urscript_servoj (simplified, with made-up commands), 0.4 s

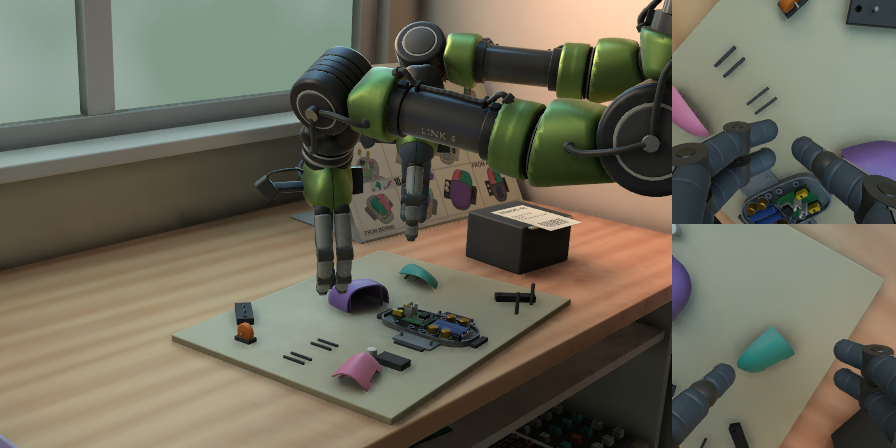R joints -18 21 72 39 -100 81, 532 -1 92, 0 0 -100, 52 -86 0, 71, tips 0 -44 146, 12 43 146, -12 43 147. L joints 9 1 96 27 -79 128, 490 244 80, -12 6 -99, 72 -68 -13, 10, tips 0 14 145, 12 -13 146, -12 -13 147. Torso joints 698. Base. Camera -137 1069 457, 58 -77 -29, -79 -61 3
right: servoj([-0.3168, 0.3590, 1.2492, 0.6857, -1.7395, 1.4158])
right: rq_move(112)
right: set_thumb([0.000, -0.044, 0.146])
right: set_index([0.012, 0.043, 0.146])
right: set_middle([-0.012, 0.043, 0.147])
left: servoj([0.1493, 0.0167, 1.6833, 0.4687, -1.3734, 2.2320])
left: rq_move(235)
left: set_thumb([0.000, 0.014, 0.145])
left: set_index([0.012, -0.013, 0.146])
left: set_middle([-0.012, -0.013, 0.147])
set_torso([0.698])
set_base([0.000, 0.000, 0.0000])

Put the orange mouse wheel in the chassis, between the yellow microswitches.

right: servoj([-0.3173, 0.3557, 1.2551, 0.6859, -1.7410, 1.4177])
right: rq_move(111)
right: set_thumb([0.000, -0.044, 0.145])
right: set_index([0.012, 0.044, 0.146])
right: set_middle([-0.012, 0.044, 0.147])
left: servoj([0.2925, 0.3922, 1.1492, 0.5679, -1.6264, 1.9687])
left: rq_move(234)
left: set_thumb([0.000, 0.014, 0.144])
left: set_middle([-0.012, -0.012, 0.146])
